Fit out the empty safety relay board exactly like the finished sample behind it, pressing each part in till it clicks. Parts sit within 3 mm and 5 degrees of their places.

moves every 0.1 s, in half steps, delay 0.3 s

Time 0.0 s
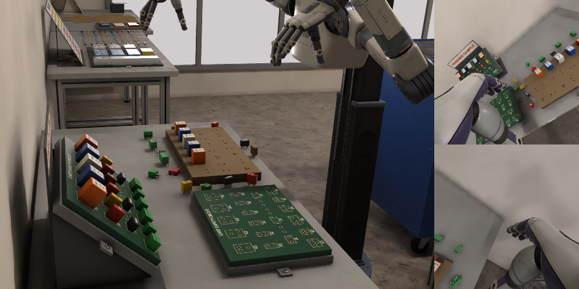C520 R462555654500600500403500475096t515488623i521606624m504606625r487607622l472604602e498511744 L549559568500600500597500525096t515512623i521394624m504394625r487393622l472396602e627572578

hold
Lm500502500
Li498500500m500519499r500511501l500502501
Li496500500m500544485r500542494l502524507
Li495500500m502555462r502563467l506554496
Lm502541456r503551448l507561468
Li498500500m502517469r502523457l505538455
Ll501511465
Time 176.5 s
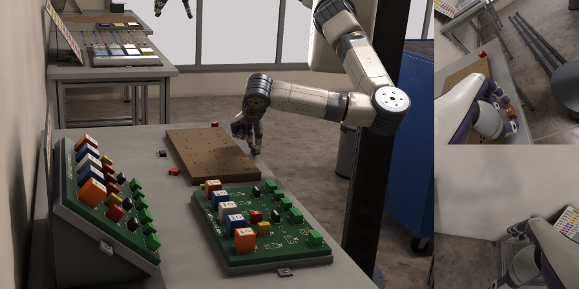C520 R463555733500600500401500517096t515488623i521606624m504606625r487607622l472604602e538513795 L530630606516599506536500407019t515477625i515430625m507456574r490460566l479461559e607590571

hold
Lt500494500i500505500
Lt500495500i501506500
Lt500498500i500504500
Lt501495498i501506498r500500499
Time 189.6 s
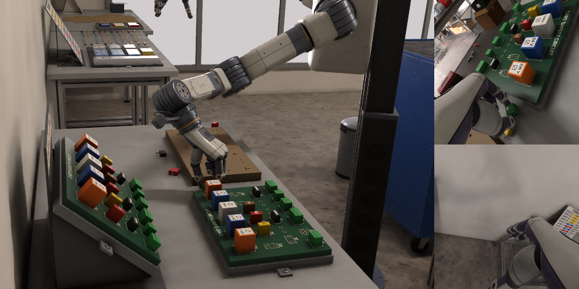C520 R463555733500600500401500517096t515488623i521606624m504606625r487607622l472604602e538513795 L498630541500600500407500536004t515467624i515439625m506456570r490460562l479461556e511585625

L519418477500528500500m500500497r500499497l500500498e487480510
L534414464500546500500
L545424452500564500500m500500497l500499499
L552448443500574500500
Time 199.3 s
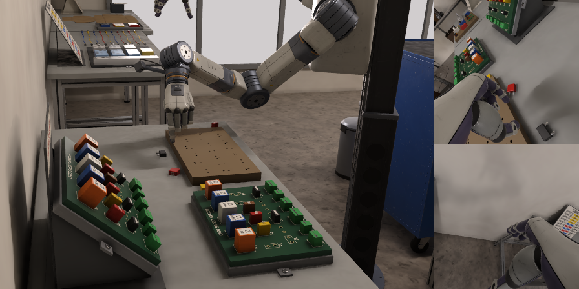C520 R463555733500600500401500517096t515488623i521606624m504606625r487607622l472604602e538513795 L471619595500600499485501599021t515478625i515428626m506457574r490460566l479461560e530604665

L491536509e510516479
L498524502e508510485
L500512500502500500500e503504492
hold
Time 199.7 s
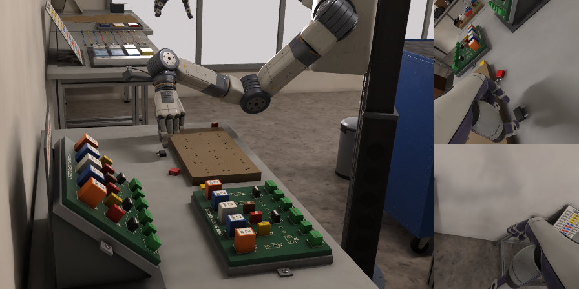C520 R463556733500600500401500517096t515488623i521606624m504606625r487607622l472604602e538513795 L466627603500600499474501597021t515478625i515428626m506457574r490460566l479461560e531606661

hold
hold
L498506498
L498514496500502502500e508512487
L500520498e512516480
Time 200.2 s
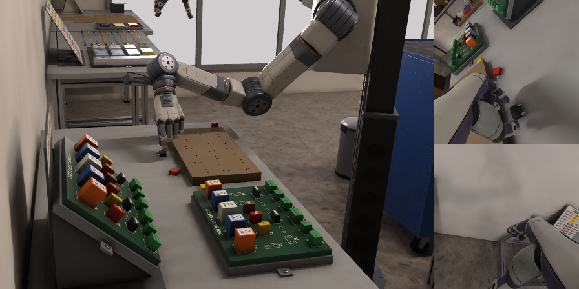C520 R463555733500600500401500517096t515488623i521606624m504606625r487607622l472604602e538513795 L466630603500600500474500597021t515478625i515428626m506457574r490460566l479461560e532608659

L502520498e512516480
L500516500e508510483
L500512500e506510485
Le503506490
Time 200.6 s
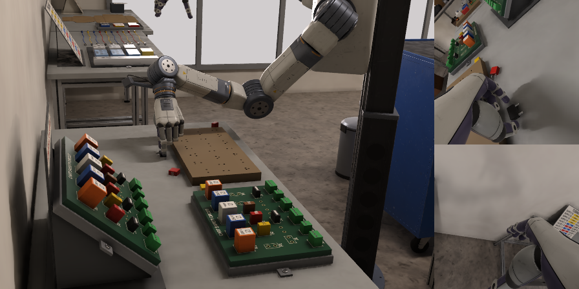C520 R463555733500600500401500517096t515488623i521606624m504606625r487607622l472604602e538513795 L465632603499600500475500597021t515478625i515428626m506457574r490460566l479461560e533609657

hold
hold
L500502500t500494500i500506500
Le505504489
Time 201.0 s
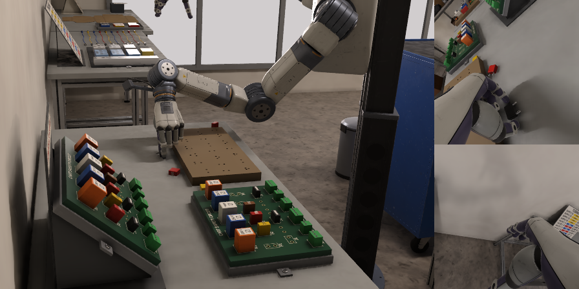C520 R463555733500600500401500517096t515488623i521606624m504606625r487607622l472604602e538513795 L465634603499600500475500597021t515478625i515428626m506457574r490460566l479461560e534611654

L502504500i500506500
Lt500495500i500506500
Lt500495500i500506500
Lt500498499i500504499
Lt501493498i501509497m500500498r500500499l500500499
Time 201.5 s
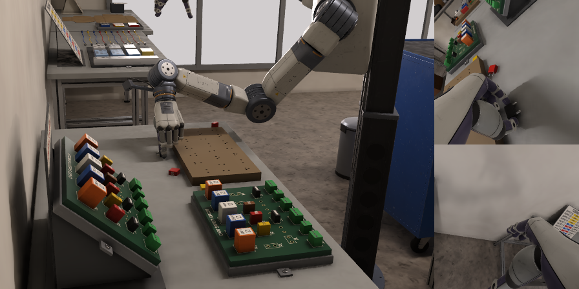C520 R463555733500600500401500517096t515488623i521606624m504606625r487607622l472604602e538513795 L465634603499600500475500597013t515473625i515433626m506457574r490460566l479461560e535612653

L500502502t501487496i502514495m500500497r500500497l501500497
L498496502t501486496i502514496m500500497e499500494
L500486500t501485496i502514496m500500497r500500497l501499497e498502486
L505468493500502500500m500500497r500500497l501499497e499504472
L512454486500506500500m500500497e502506466
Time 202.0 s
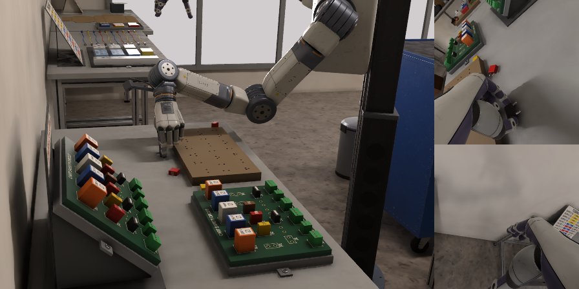C520 R463555733500600500401500517096t515488623i521606624m504606625r487607622l472604602e538513795 L466634603499600500475500597011t515472624i515436625m506456573r490460565l479461558e535612653

L532448466500514500500m500500497r500500497l500500498e512514468
L553452441500522500500
L575464420500530500500m500500497r500499497l500500498
L584478409500536500500
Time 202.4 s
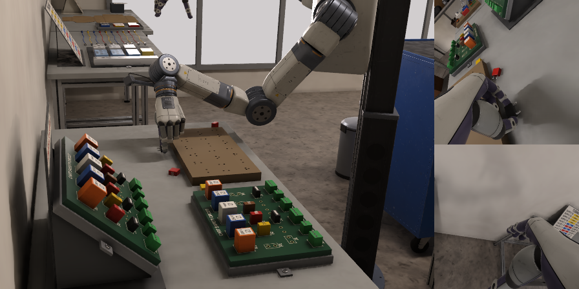C520 R463555733500600500401500517096t515488623i521606624m504606625r487607622l472604602e538513795 L466629602499600500477500597010t515471624i516436625m507456569r490460561l479460555e535612648

L589492405500538498500m500500497l500499498e578540426
L587498407498538498500e581534422
L580502414498534500500m500499498r499499499l500499499e578528432
L570506427500530500500
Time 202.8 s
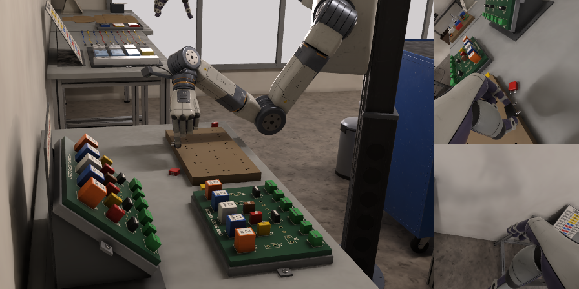C520 R463555733500600500401500517096t515488623i521606624m504606625r487607622l472604602e538513795 L479622588499600500495500600010t515471624i516436625m507456565r490459558l479460553e543618640

L555512441500522500500
L543516455500518500500r500499499l500499500
L527520473500510500500
L512520486
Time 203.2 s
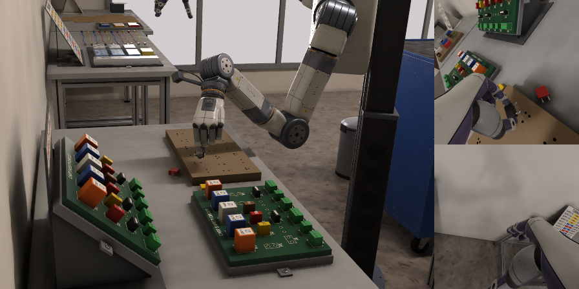C520 R463555732500600500401500517096t515488623i521606624m504606625r487607622l472604602e538513795 L495622572500600500518500598011t515471624i516436625m507455563r490458557l478459551e558624627

L503516496
hold
L500502500500502500500
hold
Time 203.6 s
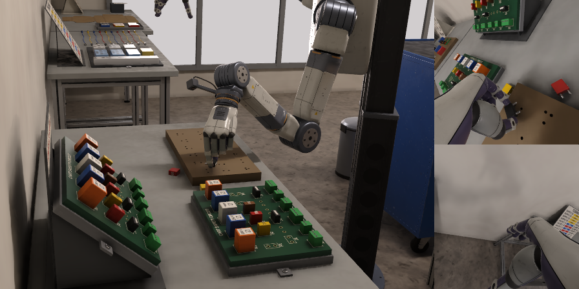C520 R463555733500600500401500517096t515488623i521606624m504606625r487607622l472604602e538513795 L501625565500600500526500596011t515471624i516436625m507455563r490458556l478458551e564626625

hold
hold
L500506500
L500510500
